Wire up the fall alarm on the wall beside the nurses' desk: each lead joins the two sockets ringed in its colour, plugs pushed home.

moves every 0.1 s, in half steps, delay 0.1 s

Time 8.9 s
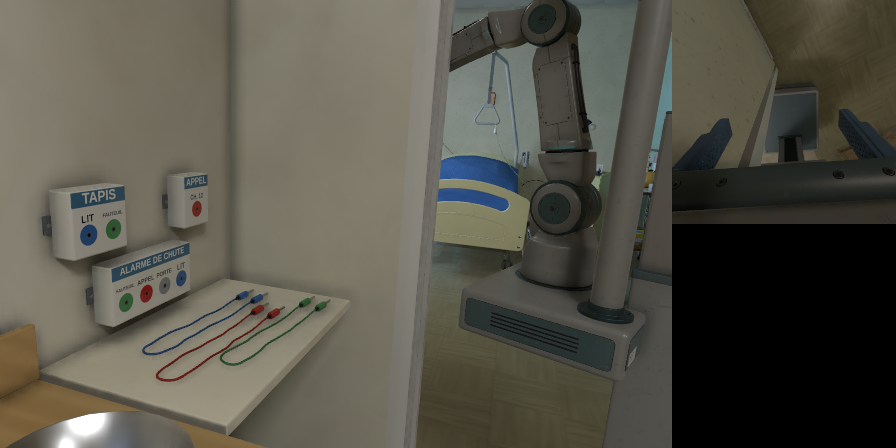C512 R547525580500600501567500574110e610444521

hold
B497500497
B488500489
B475500477
R505498498 B463501466
B453502457
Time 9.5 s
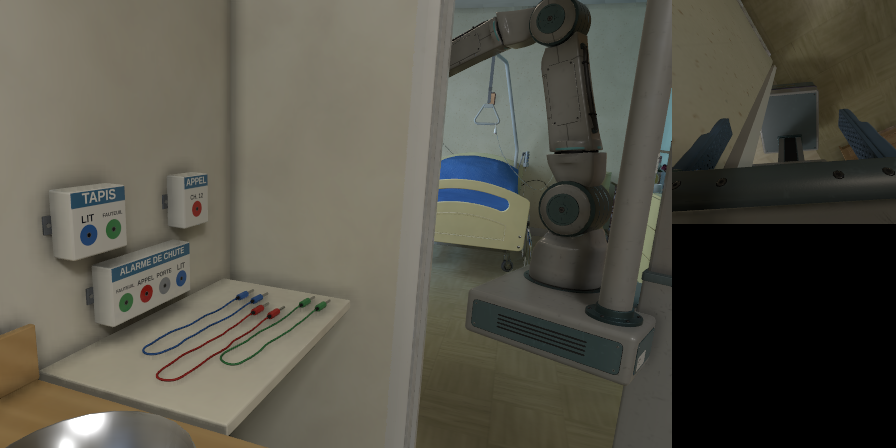C512 R556525578500600501570500571110e614444519

B445503450
B439503446
R503498499 B436503443
B435504442
B436504442
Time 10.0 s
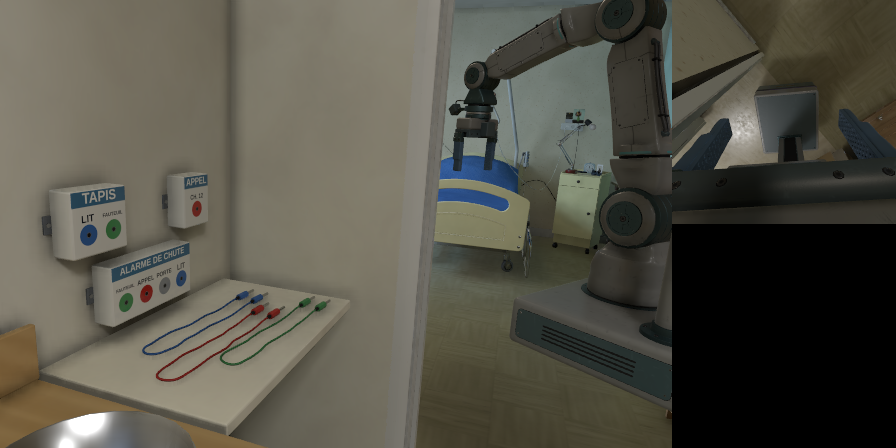C512 R595525569500600501583500556110e639444500

B439503447
B446503454
B454502460
B464502469
R497502501 B475501480
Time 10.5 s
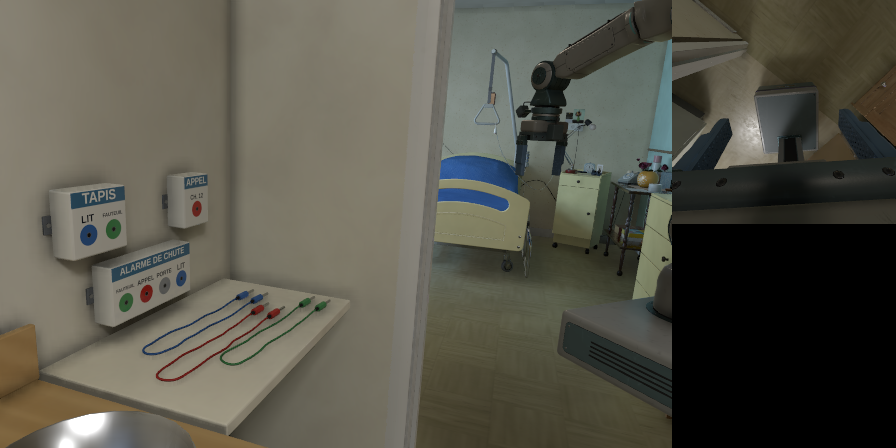C512 R629525554500600501592500540110e660443476

B487501490
R496502503 B497501500
B501501507
B501501515
B500501523
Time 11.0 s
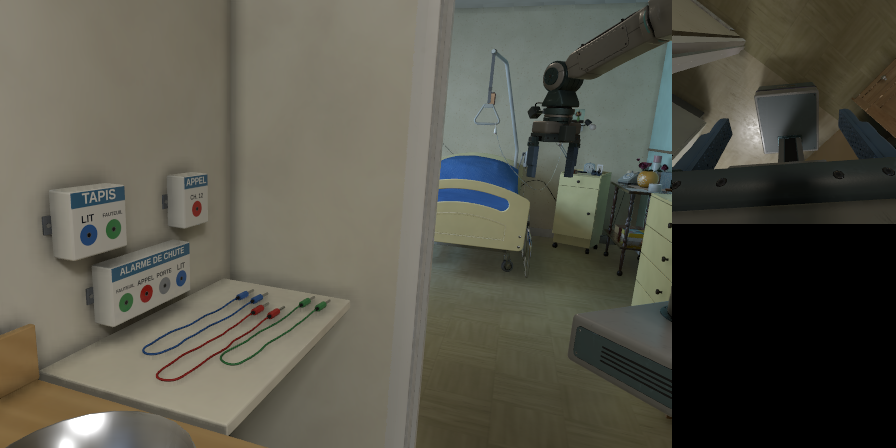C512 R632525550500600501592500538110e664443471

R498498499 B500501531
B500501538
R498500499 B500501545
B499501551
B499501557
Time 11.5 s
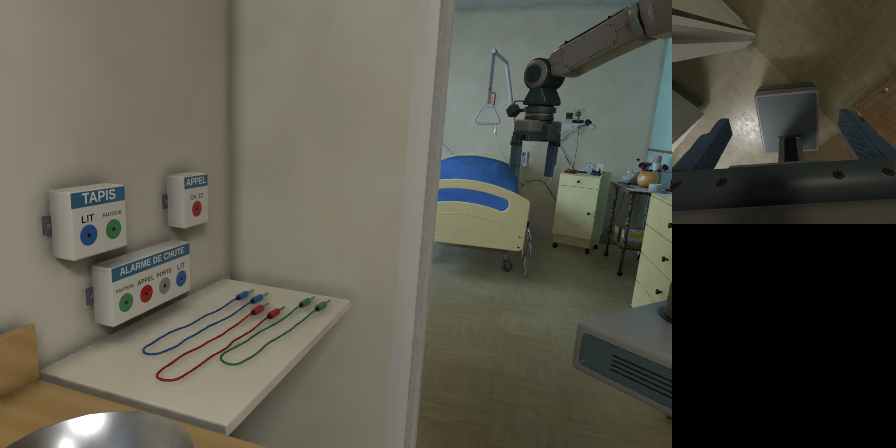C512 R617525543500600501586500550110e660444469

B500501563
B500501568
R498500499 B500501572
B500501576
B499501580
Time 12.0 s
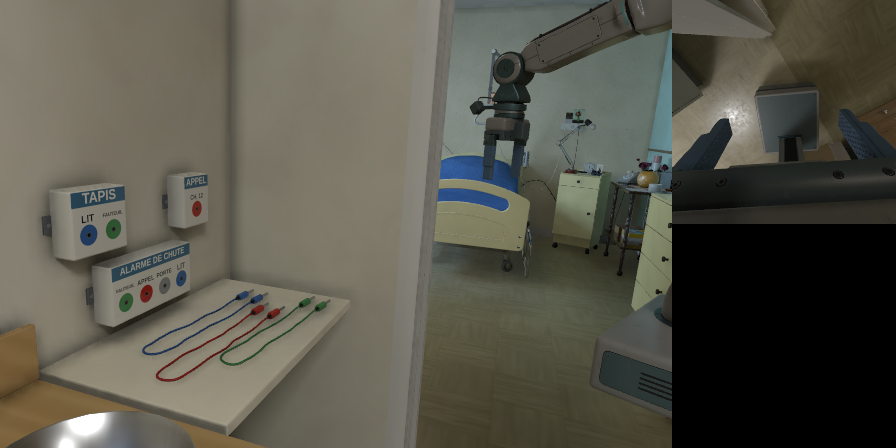C512 R592525525500600501571500570110e653444464

B499501582
B499501585
B500501586
B499501586
B499501585
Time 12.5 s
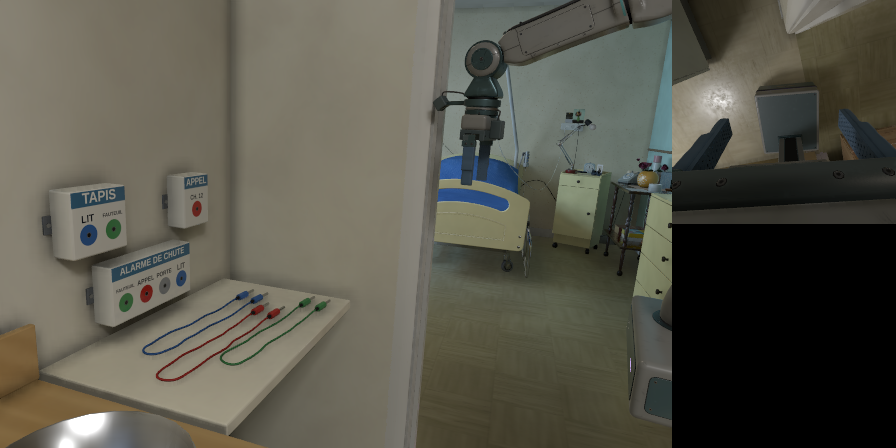C512 R568525492500600501544500590110e645444454

B499501584
B499501583
B499501580
B499501576
B499501572
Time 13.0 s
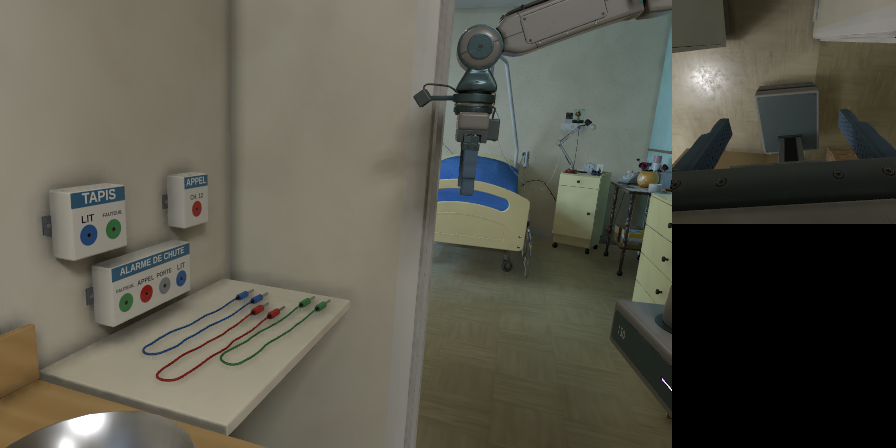C512 R557525460499600500518500598110e641444446

B499501568
B499501563
B499501557
B499501551
B499501545
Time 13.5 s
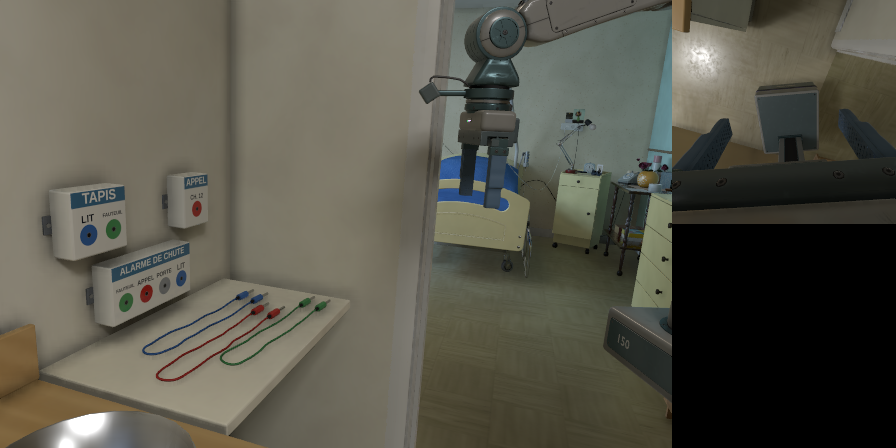C512 R555525432499600500494500600110e640444437

R499500502 B499501538
B499501530
B500501523
R501500503 B500501516
B500501508
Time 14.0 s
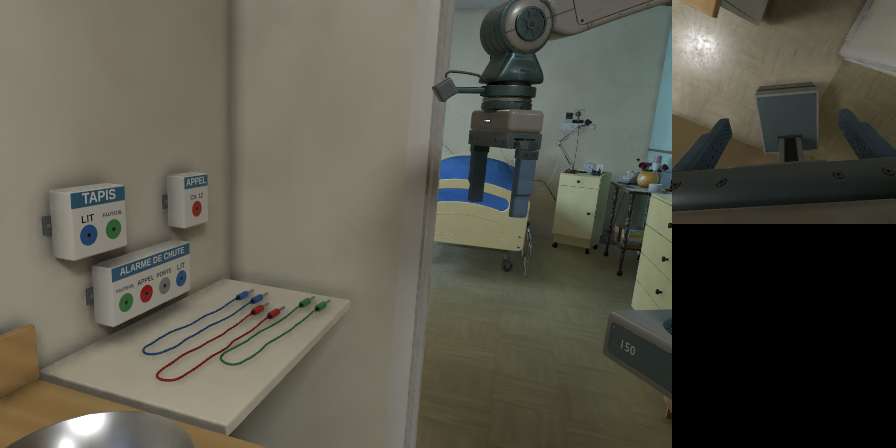C512 R557525417499600500482500598110e641444433

B503501500
B512501494
B525501487
B537500477
R495502502 B548499468
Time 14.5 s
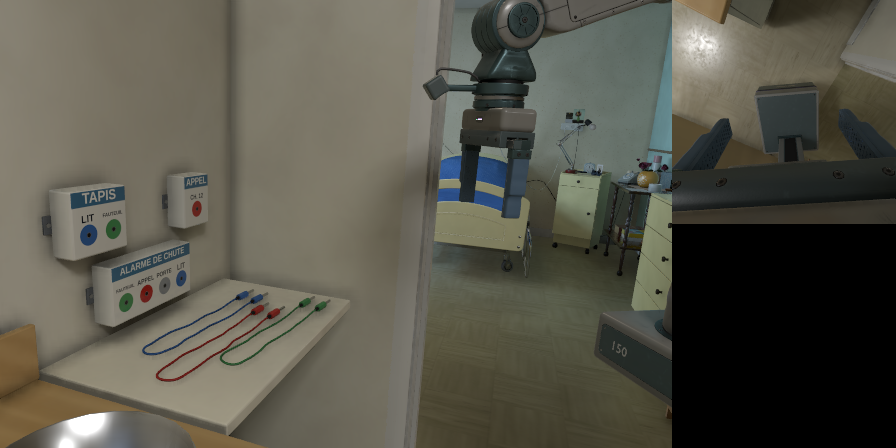C512 R550525414499600500480500598110e636443431

B556498465
B562498465
B565497465
B565497466
B562497468
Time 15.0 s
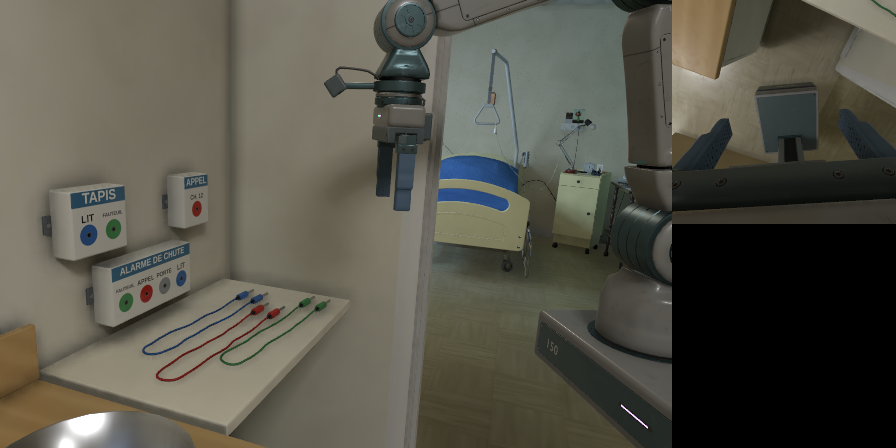C512 R517525422499600500490500600110e606444429

B557497473
B549497476
B540497482
B528497488
B516498495
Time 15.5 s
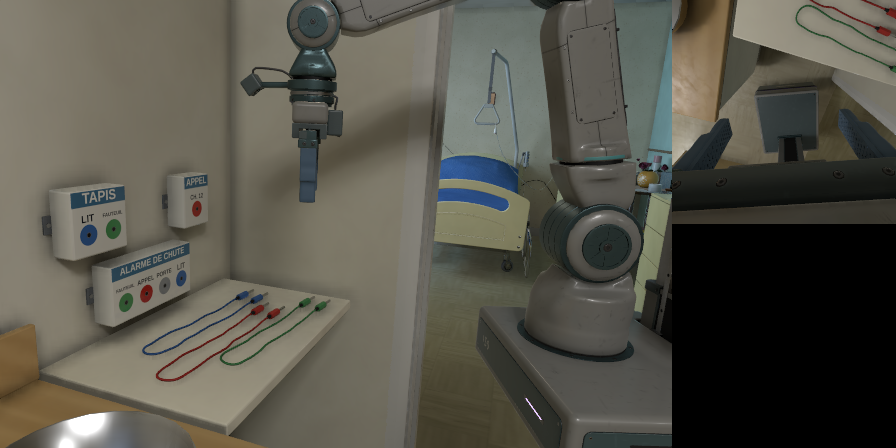C512 R490525431500600500499500600110e577444431

hold
hold
R503500499
hold
hold
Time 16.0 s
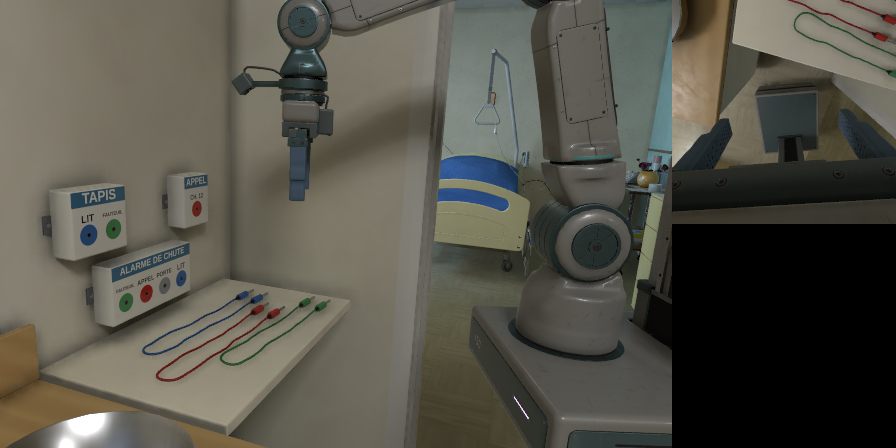C512 R488525431499600500499500600110e573444431

hold
R495512513502510501460 B500500500
R489524526505522503460
R483534536507530504460
R483538541508534506460
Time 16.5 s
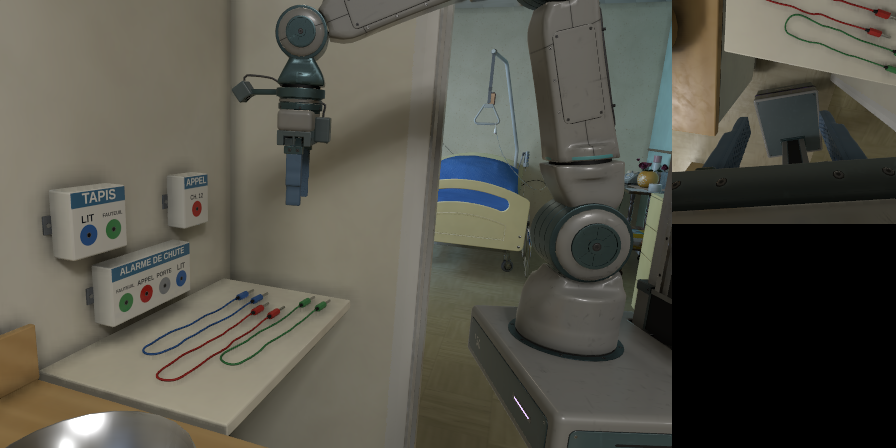C512 R486529434498600503509497600070e572444431

R481542544508536506469
R480542546508536506500
R480542546509536505500
R481540544509536505500
R481540544508536506500
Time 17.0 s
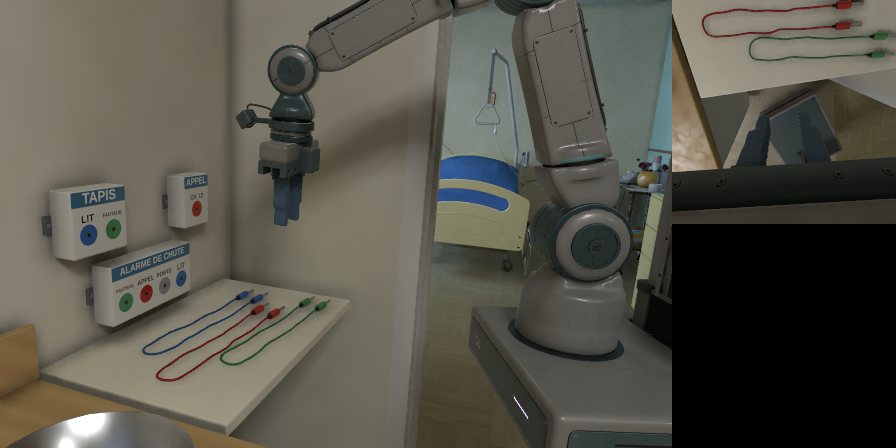C512 R481540447496599511542491590028e565446433

R483540545508538506500
R482540547509538505500
R480540546509536505500
R481538544508536506500
R483538545508536506500
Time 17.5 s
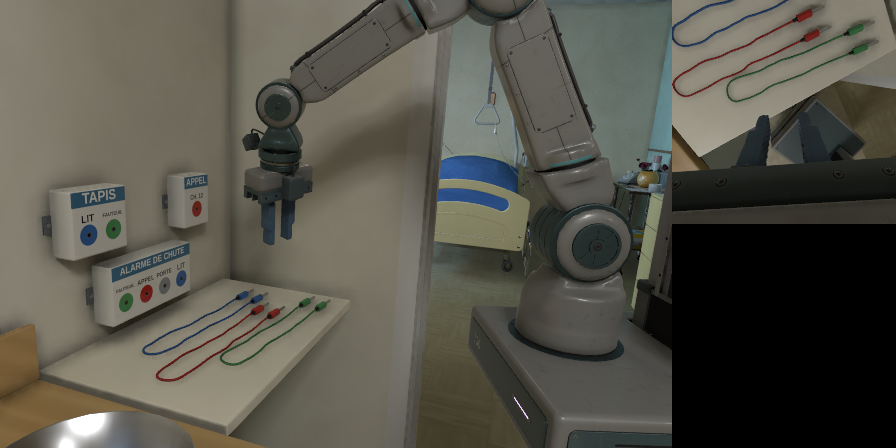C512 R476551459497598520571488570028e555450433

R482538547508536506500
R482540547509536505500
R483538545509536505500
R483538545509536505500
R482538547510536507500
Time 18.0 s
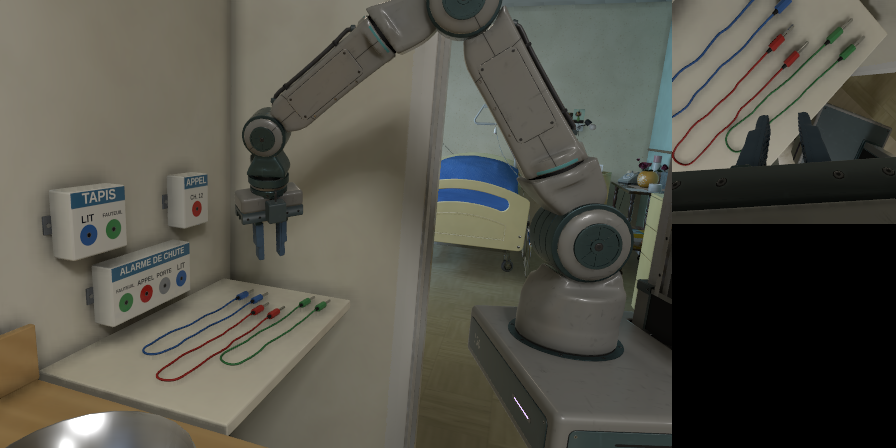C512 R472561471500596528591488541028e543456434

R482538547510536507500
R483538545508536506500
R484540543509536505500
R483540545509538505500
R484540543508536506500
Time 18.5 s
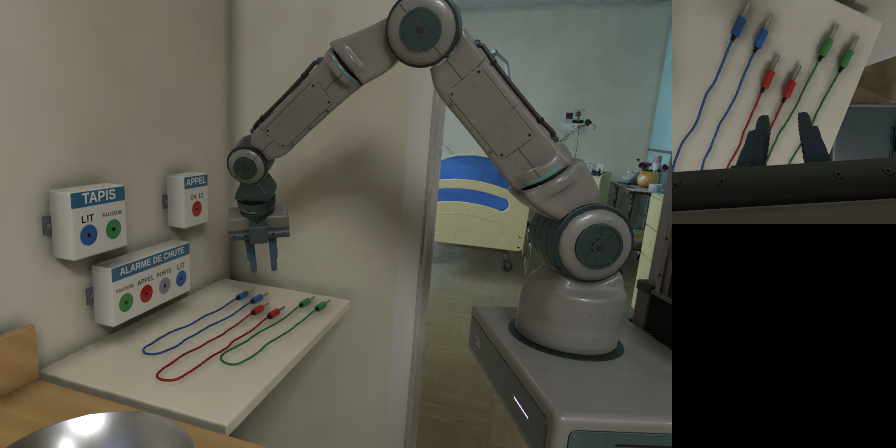C512 R467572484506594535599491507028e530465434

R485542542508536506500
R485544542509536505500
R485546537509536505500
R488546535508534506500
R494538524506528506500
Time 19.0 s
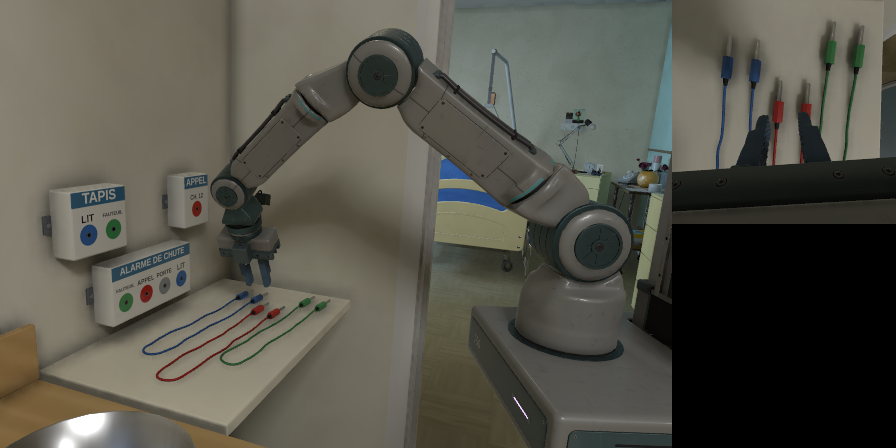C512 R463584495514591538596497472028e518479435

R497530514505520503500
R497516505504512502500
hold
hold
R500500500
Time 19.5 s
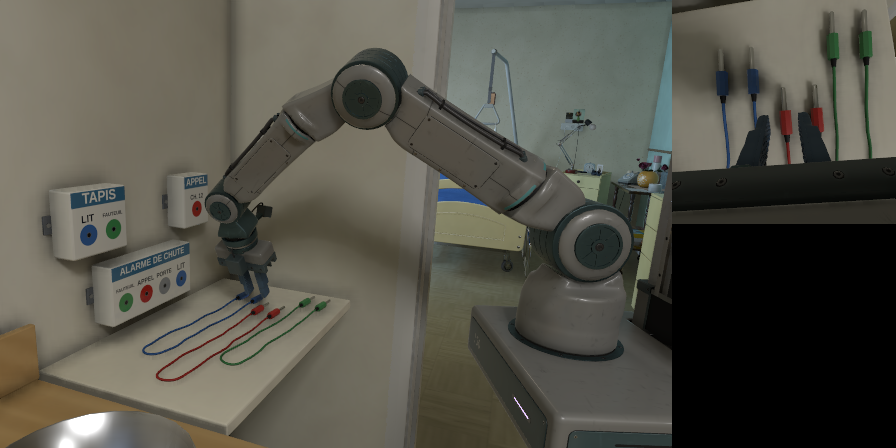C512 R462589498517591539592500460028e513486435

R500504500
R501516498
R502528496
R500532496500502500500
R501530498
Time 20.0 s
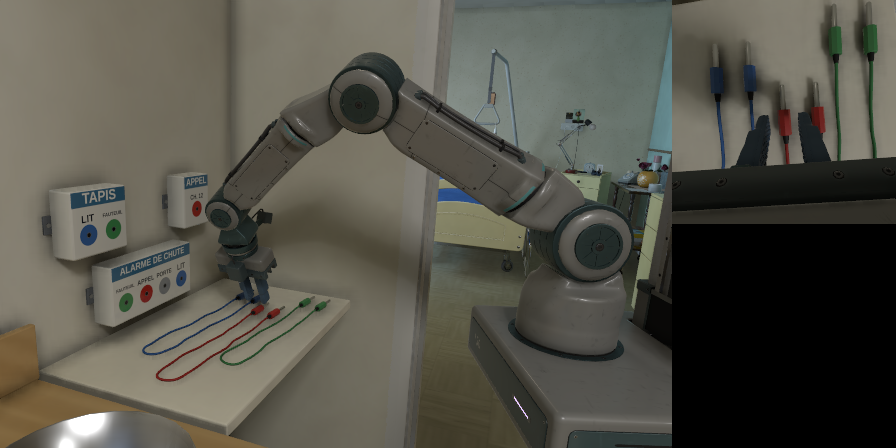C512 R462594497517590539592500460028e512488435

R500524500
R500518500
R500512500
R500508500
R500504500
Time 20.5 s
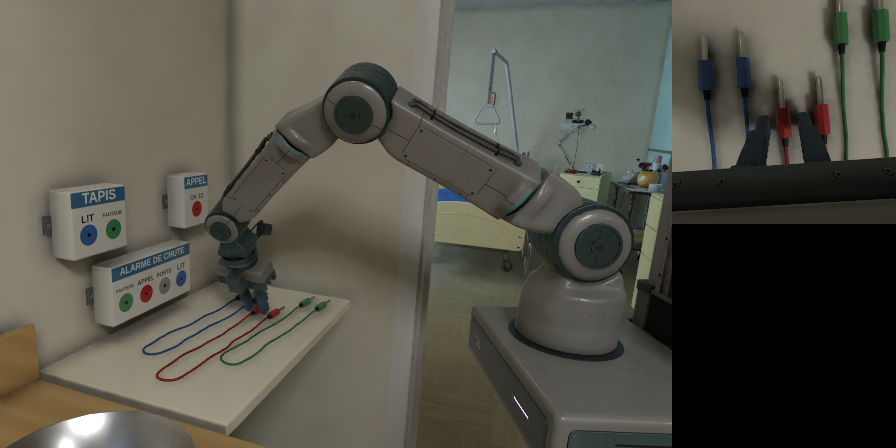C512 R462599497517591539591500459028e510492435

hold
R500500500500500500472
hold
hold
hold
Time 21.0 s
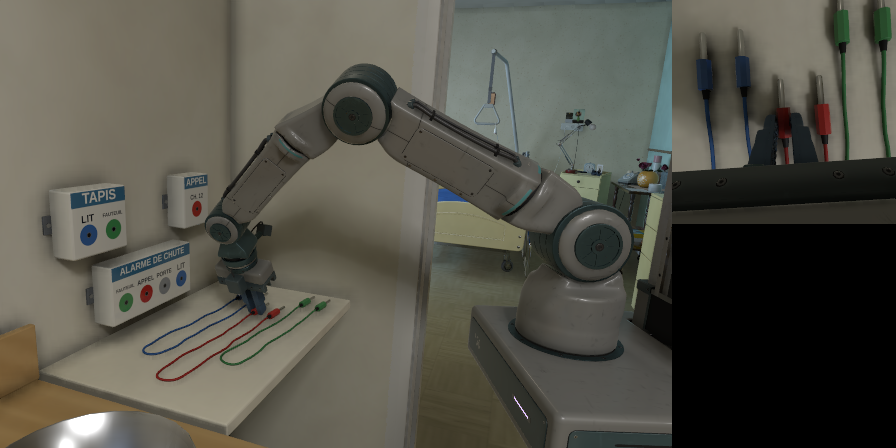C512 R462599497517591539591500459013e510492435

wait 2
R498486499499492502500
R496472495499484502500
R490466488500474500500
R484468483501464498500
R480472478500460500500
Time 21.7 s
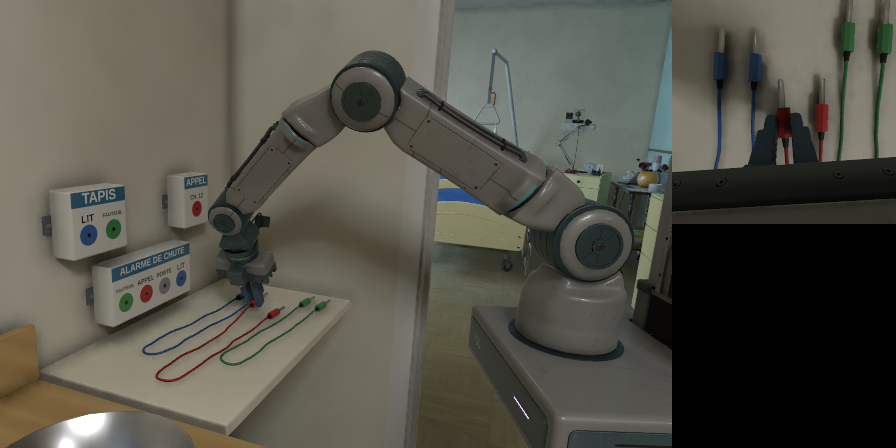C512 R461594495511591541596500473013e512487434

R479476475500462500500
R478482473500462500500
R477484470500462500500
R476486469500462500500
R476488469500460500500
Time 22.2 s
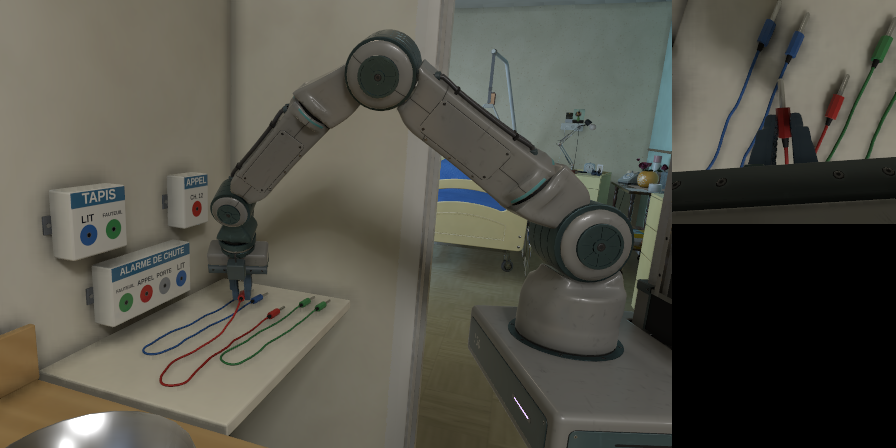C512 R455588488496590542600500509013e517480432

R475492466500460500500e514482507
R474492468499462502500
R476494469499462502500
R475494466500460500500
R474494464500460500500
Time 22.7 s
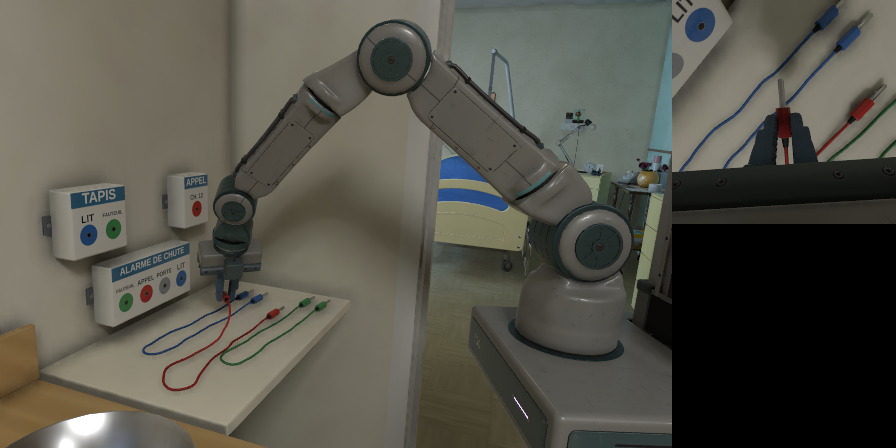C512 R448586479481590538590501544013e521475433

R475494466500462500500
R473494470500462500500
R471494469500462500500
R471494469500462500500
R470494471500460500500
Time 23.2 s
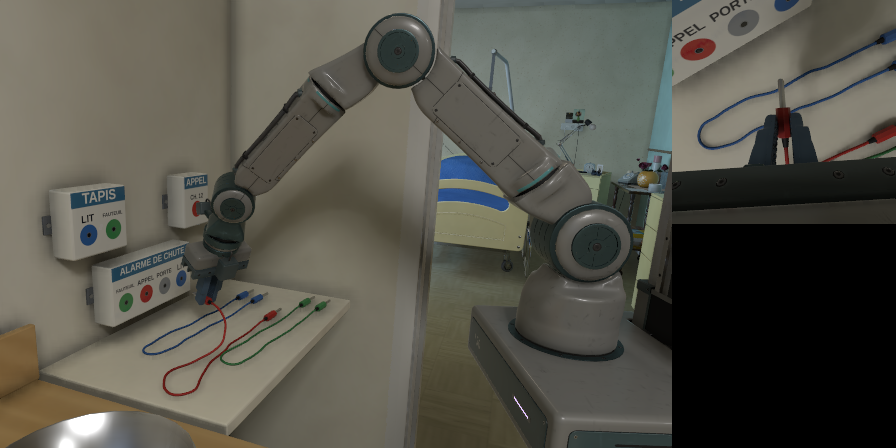C512 R440584471469590529568500573013e523473437

R468496474499460502500
R467496478497462501500
R466496487498466499500
R472498494500472500500
R485500499500484500500
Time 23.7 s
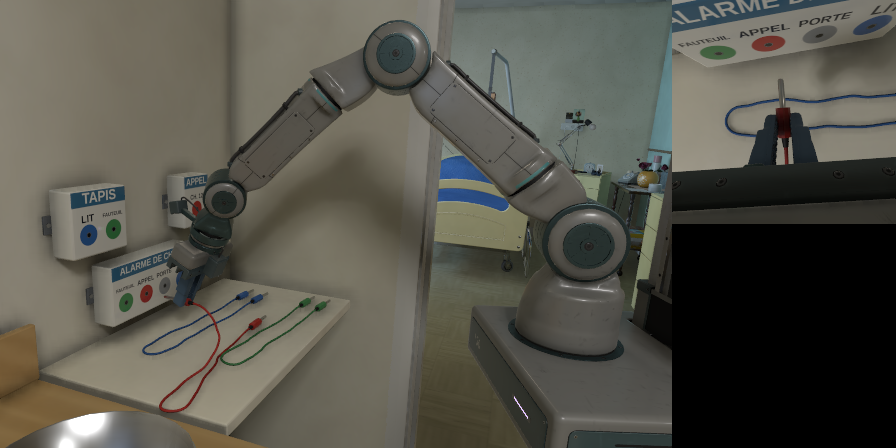C512 R432583465461590517539500592013e523474447

R496500500
hold
hold
R489500503
R476498507
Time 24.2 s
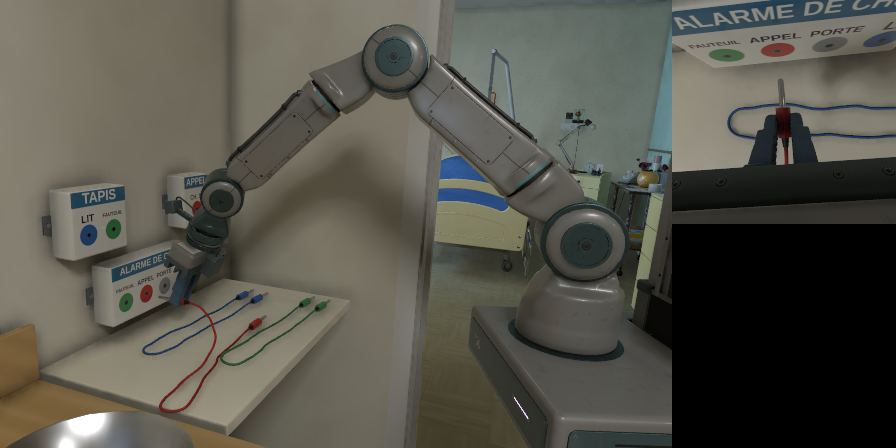C512 R430583465460590515535500594013e523476450

R472500510
R476500510
R479500509501500503500
R480498508
R481500506
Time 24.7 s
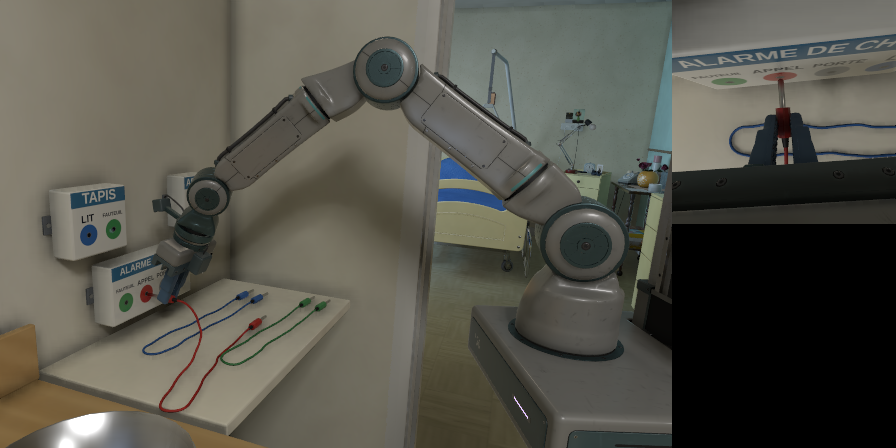C512 R424583468459590515535500594013e520480451

R480500508
R476500510
R472500510
R468500513501500503500
R466502513502500505500
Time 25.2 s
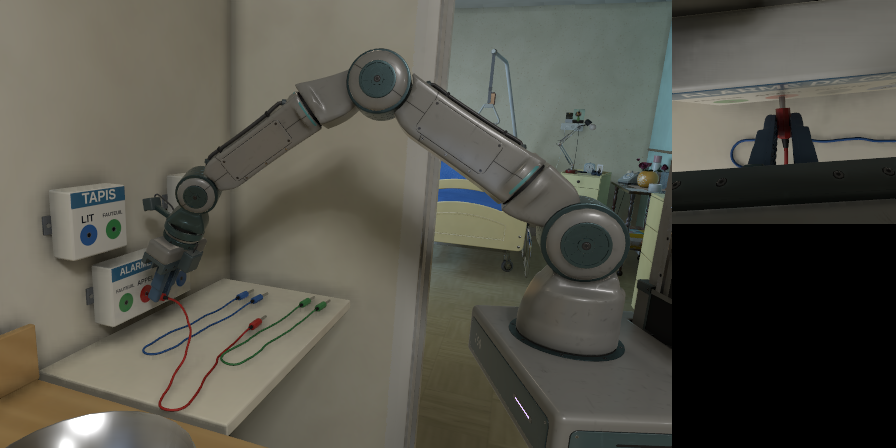C512 R419583469460591515535500594013e517484453

R469502511
R473500508
R476500507502500505500
hold
hold
R489500503502500505500
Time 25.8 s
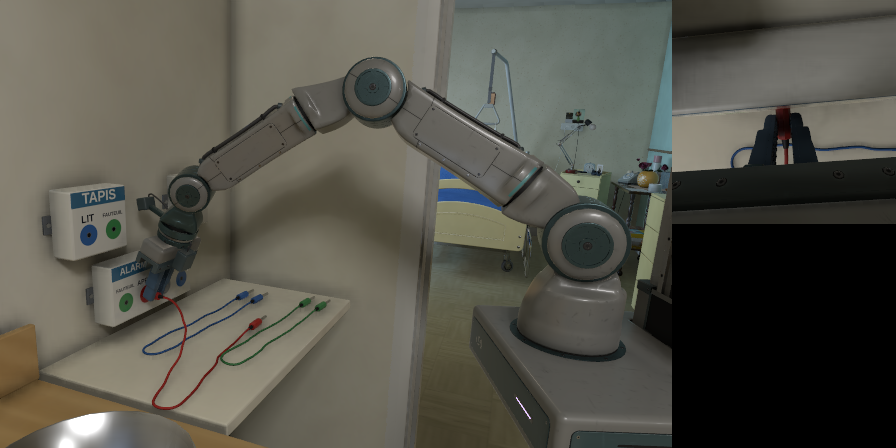C512 R417583470461591515535500594013e516487454

R500500500500500504500
R503500499
hold
hold
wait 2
R503498499
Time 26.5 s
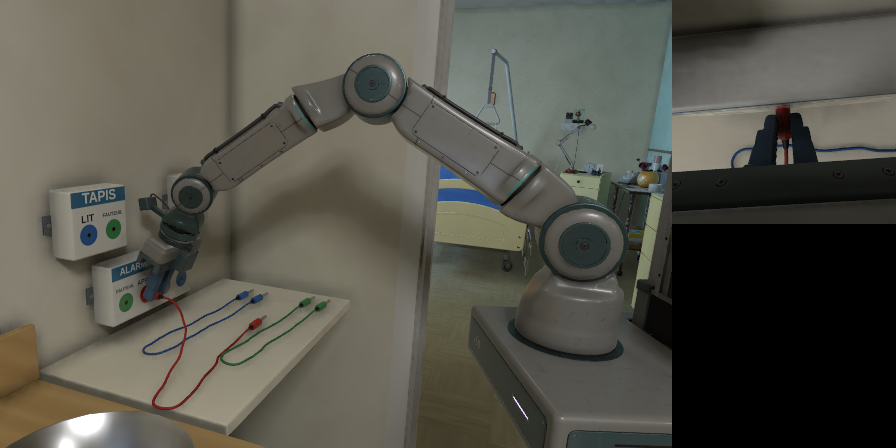C512 R417583470459590515535500594013e516486454

hold
hold
R505498498501500498515
hold
hold
hold
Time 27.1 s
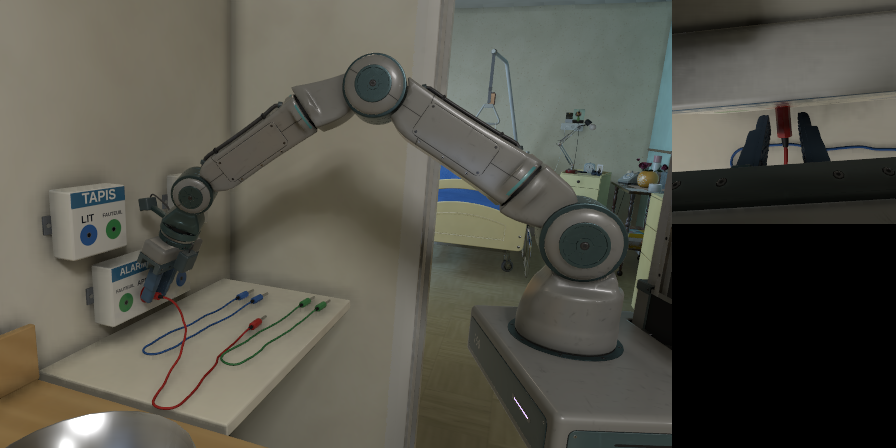C512 R417583470460590515535500594028e517485453

R508496498500502500500
R523488494500504500500
R544476494500510500500
R567468497500522500500
R577468505500532500500e542440463
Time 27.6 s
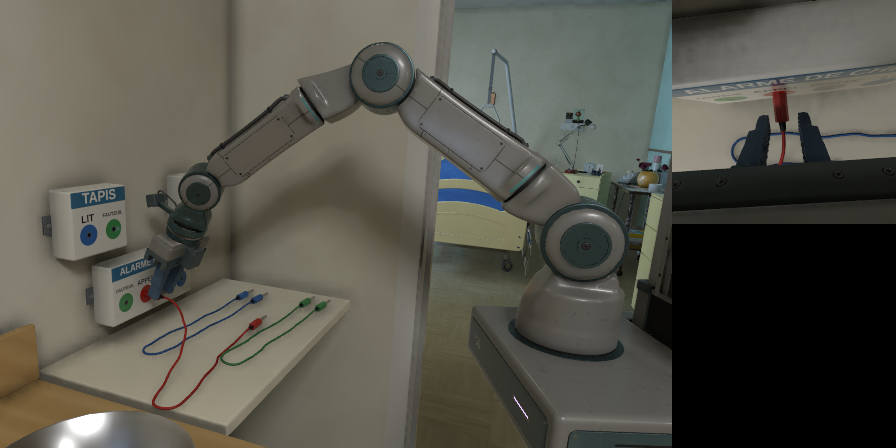C512 R422580469460590517538500592028e520480451

R573472512500538500500
R565480523500538500500
R562484528500538500500
R564488534498540499500
R562490537499540497500
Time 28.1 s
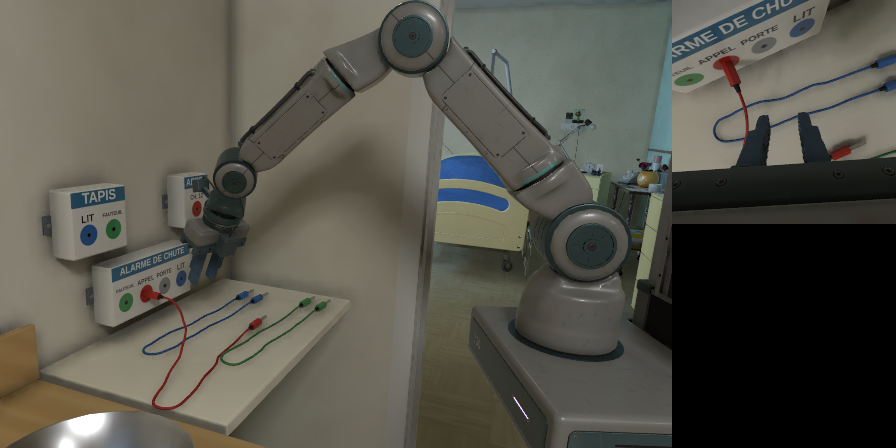C512 R441574473467590528566501575028e529467441

R557494542501538498500
R556496543500538500500
R557496546500540500500
R554498547501540498500
R552500548501538498500
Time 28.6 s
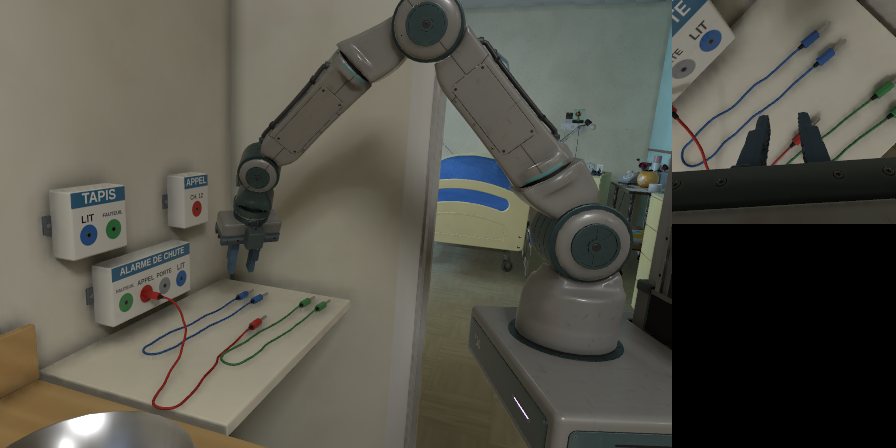C512 R457572484479590538589501546028e533464437

R552504548500538500500
R552504550500538500500
R552506548500538500500
R550512547500538500500
R550518547500538500500
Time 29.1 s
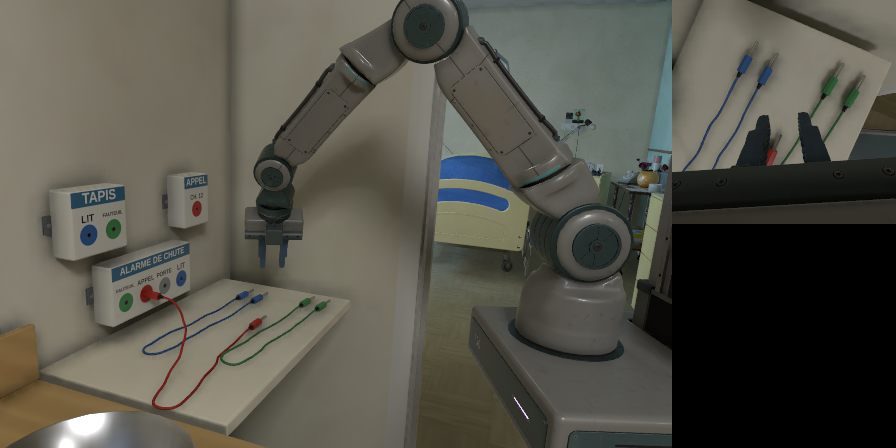C512 R471573497494590542599501512028e533464437

R549524544500540500500
R546532540501540498500
R540542535498538499500
R531550528500538500500e468534522
R522550518500534500500
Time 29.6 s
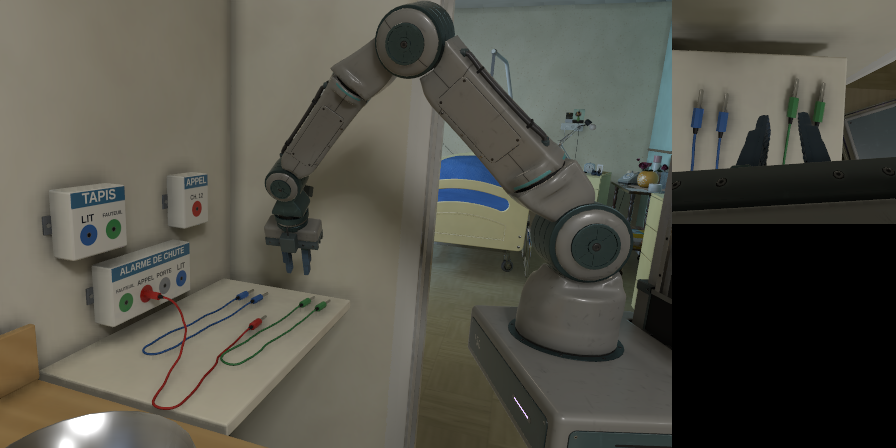C512 R484581508509591541597501476028e528469440

R512542507500524500500
R506526501500516500500
R500510500
hold
hold
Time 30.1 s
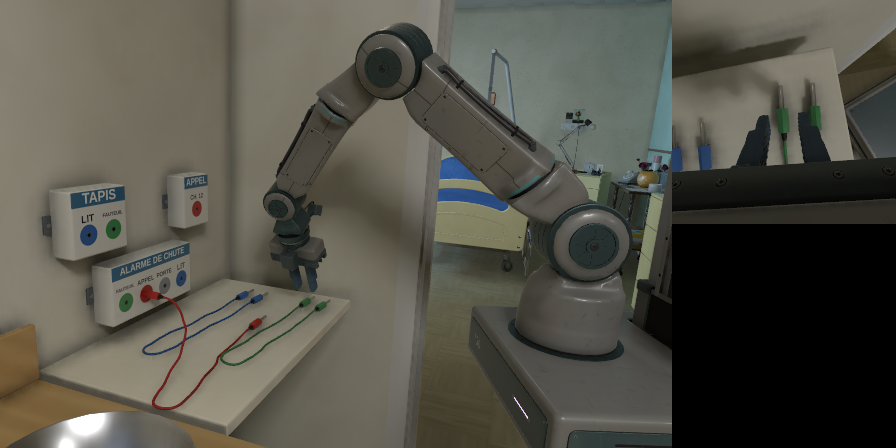C512 R487590510518591538590501456028e522476443

hold
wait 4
R499514502
R499530502500502500500
R499534502
R500530500501502498500
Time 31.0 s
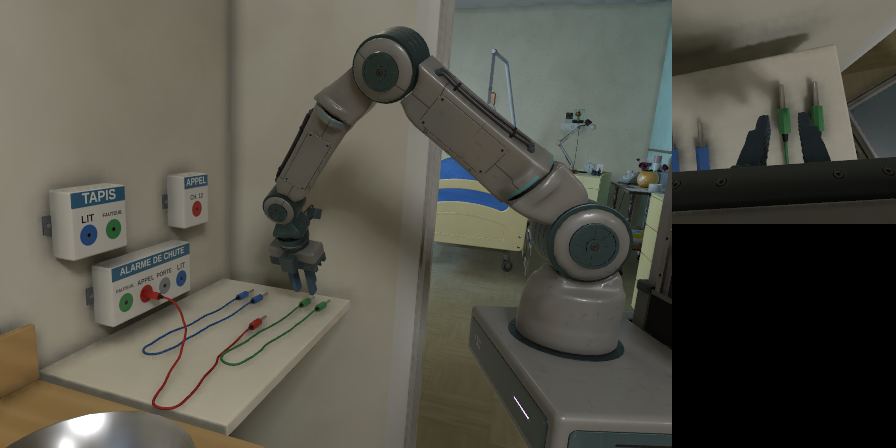C512 R487593511518591538590501456028e520477444

R500524500
R500520500
R500512500
R500506500
hold
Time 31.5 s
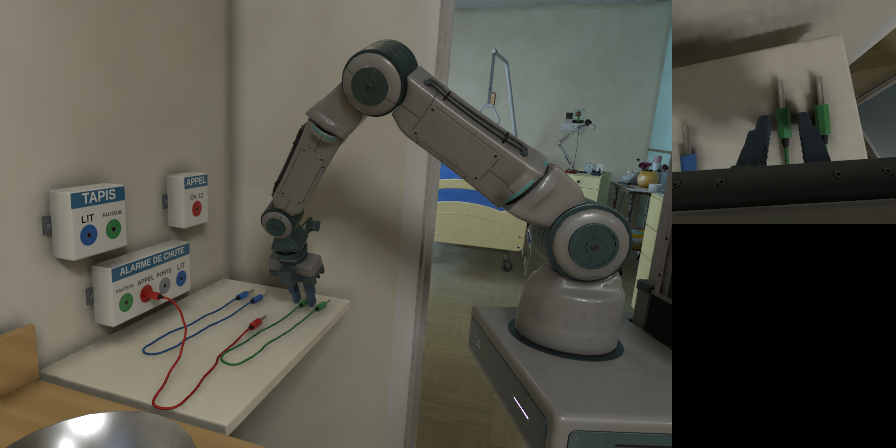C512 R487599511519590538590500455028e517482444

R500502500
R500500500499500502472
R500500500
R500500500500500500500
hold
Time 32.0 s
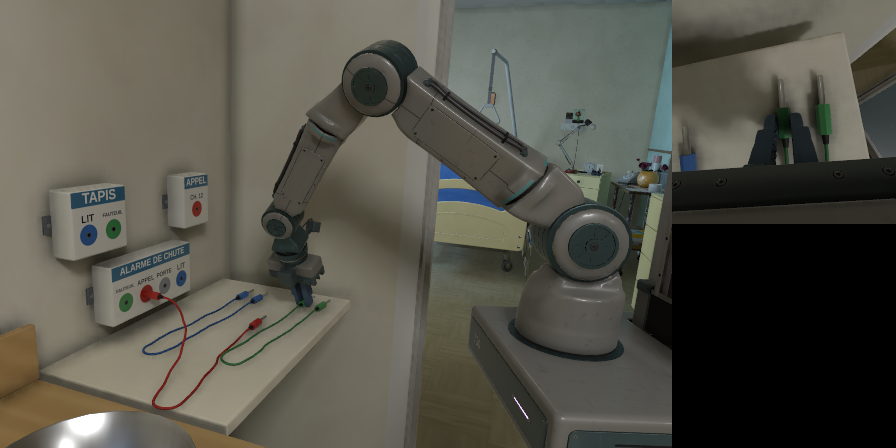C512 R487599511518591538590501456013e517482444

hold
hold
R497486496500496500500
R492470489500492500500
R482458475500482500500
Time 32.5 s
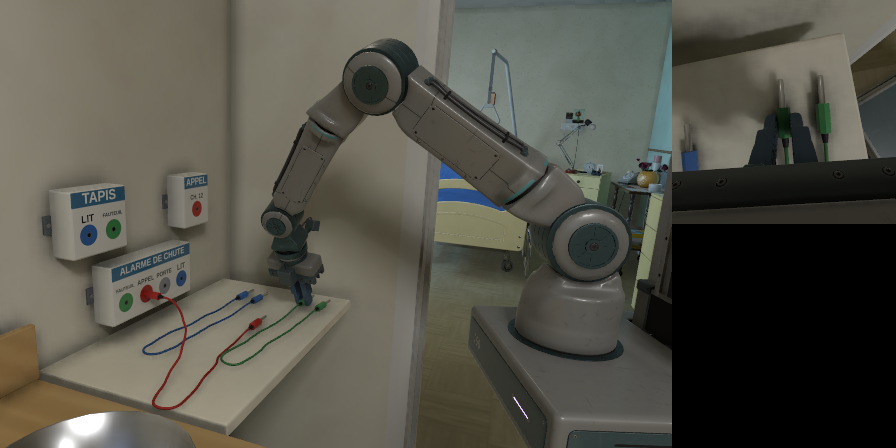C512 R486596510517591539591501458013e518480443

R470456462500470500500
R464458453500464500500
R462464448500462500500
R460470447500462500500
R458474446500462500500
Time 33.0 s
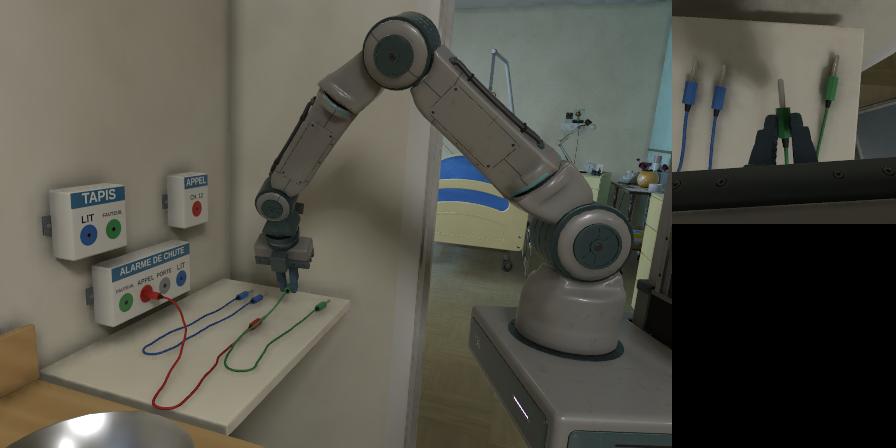C512 R476586497504590542599501489013e525471436

R459476444500462500500
R458478444500462500500
R458480444500460500500
R458482444498460499500
R457482441500462500500
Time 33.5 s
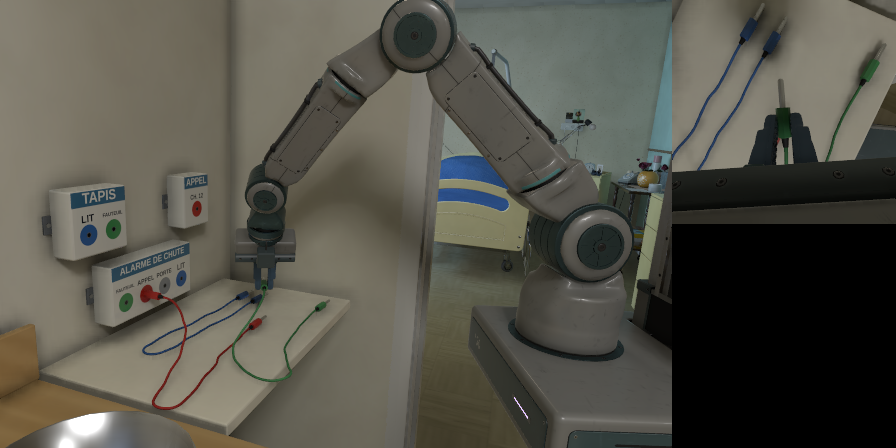C512 R466581484490590542598500522013e528467431

R457482441500462500500
R454484442500462500500
R453486443500462500500
R450488444500462500500
R450490444500460500500
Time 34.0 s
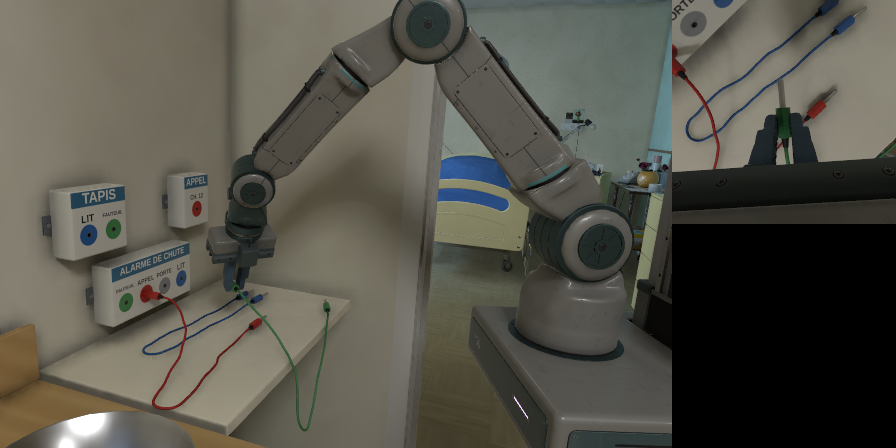C512 R454576468477590536584500555013e531465429

R448496448498460499500
R444500452497462501500
R439508456499462502500
R438516463500462500500e472528531
R437524473500462500500
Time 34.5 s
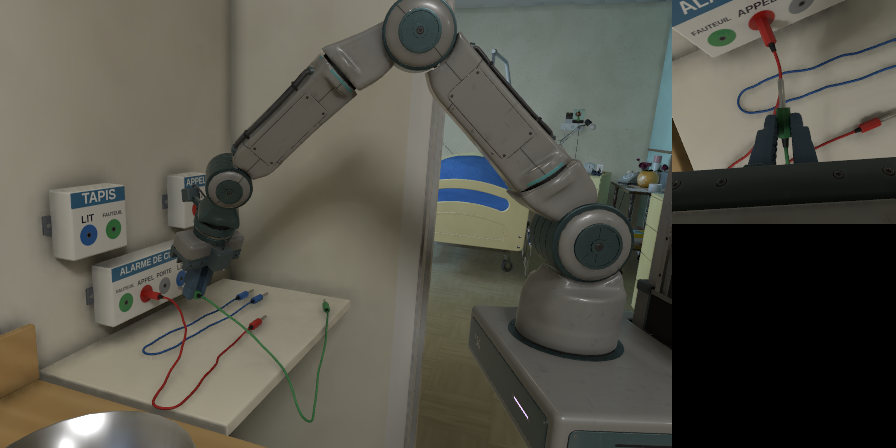C512 R438576455466590525559500581013e528468432

R441530487499462502500
R454530496499470502500
R470522502500480500500
R486512501500490500500
hold
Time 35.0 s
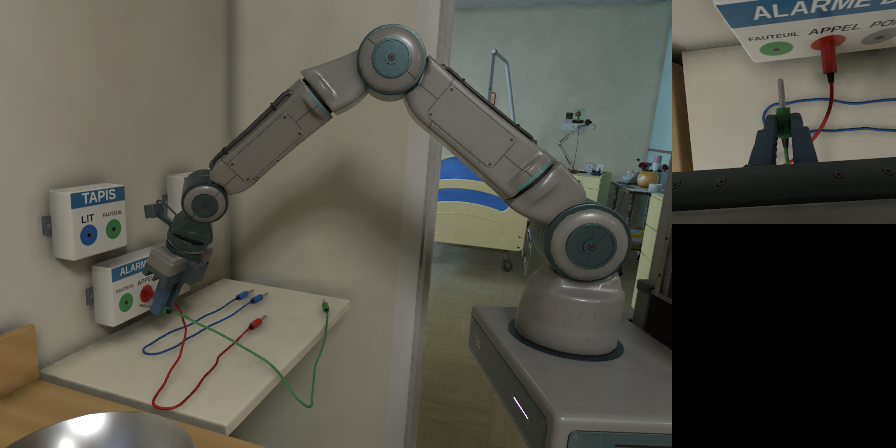C512 R426583453460591515535500594013e520477443

hold
R488498505
R476500510
R472500510
R476498507
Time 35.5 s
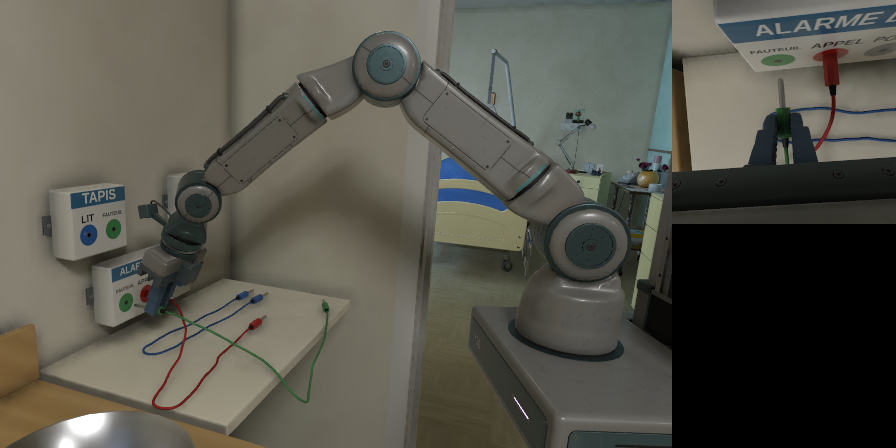C512 R423583454460591515535500594013e519479444

R480500508
R480500508
R480500508
R480500508
R477500508501498503500
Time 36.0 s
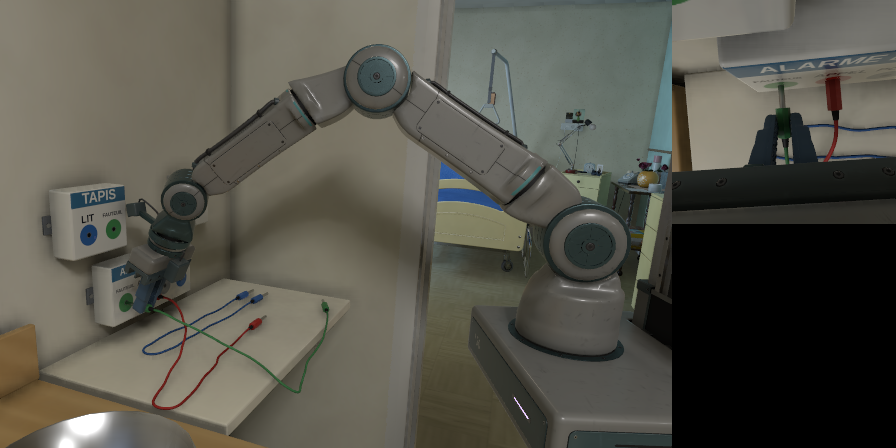C512 R417583456460591515535500594013e516484445

R472500510
R467500512501500503500
R467502512500500504500
R468502510
R472502510502500505500
